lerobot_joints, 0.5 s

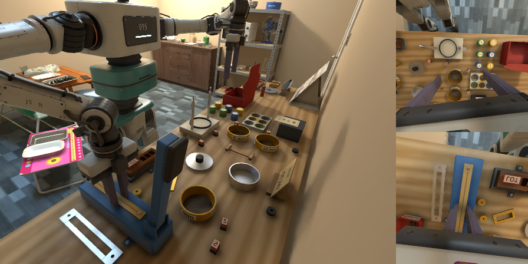R joints 62 86 -85 114 79 -70 40, 337 -428 69, 0 0 -100, 18 98 0, 23. L joints 93 46 -76 101 95 -105 56, 457 224 293, 0 0 -100, 0 100 0, 128. Torso joints 409. Base. Camera 662 -696 524, -30 80 -52, 92 38 5
{"right_j1.pos": 61.9, "right_j2.pos": 86.5, "right_j3.pos": -85.2, "right_j4.pos": 113.9, "right_j5.pos": 78.7, "right_j6.pos": -69.7, "right_j7.pos": 39.8, "right_grip.pos": 18, "left_j1.pos": 93.3, "left_j2.pos": 46.1, "left_j3.pos": -76.3, "left_j4.pos": 100.7, "left_j5.pos": 95.4, "left_j6.pos": -105.3, "left_j7.pos": 55.6, "left_grip.pos": 100, "t1.pos": 408.6, "forward.pos": 0.0, "left.pos": 0.0, "turn_left.pos": 0.0}

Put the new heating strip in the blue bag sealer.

{"right_j1.pos": 62.0, "right_j2.pos": 86.7, "right_j3.pos": -85.1, "right_j4.pos": 114.2, "right_j5.pos": 78.8, "right_j6.pos": -70.0, "right_j7.pos": 39.9, "right_grip.pos": 41, "left_j1.pos": 93.3, "left_j2.pos": 46.1, "left_j3.pos": -76.3, "left_j4.pos": 100.7, "left_j5.pos": 95.4, "left_j6.pos": -105.3, "left_j7.pos": 55.6, "left_grip.pos": 100, "t1.pos": 408.6, "forward.pos": 0.0, "left.pos": 0.1, "turn_left.pos": 0.0}
